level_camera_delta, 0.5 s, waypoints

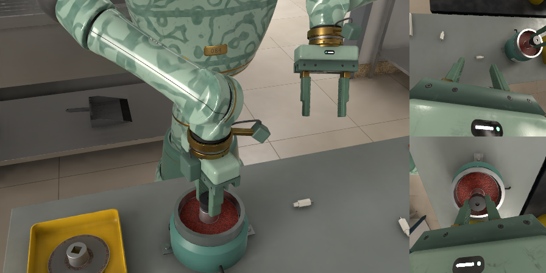R 9 512 488, -1 100 0, 50 1 -87, 32. L 231 426 643, -2 81 -59, -100 -2 0, 58. Camera 620, 0 61 80, 100 -1 0

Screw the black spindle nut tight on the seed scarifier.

R504500500499627500468 L501500500500500500500
